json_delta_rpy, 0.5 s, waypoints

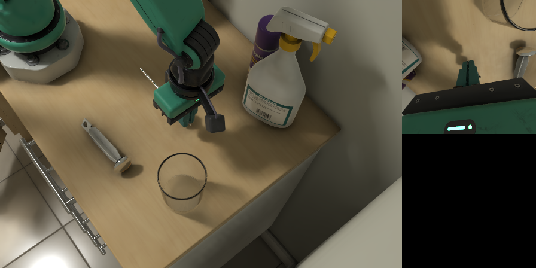R 335 122 50, -6 -2 -100, 2 -100 2, 3. Camera 641 -111 743, -34 30 -89, 62 78 3

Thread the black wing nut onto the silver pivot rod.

{"arm": {"position": {"x": -50.5, "y": -18.5, "z": -27.4}, "rotation": {"roll": 1.4, "pitch": -3.4, "yaw": -11.0}, "grip": 0.00}}
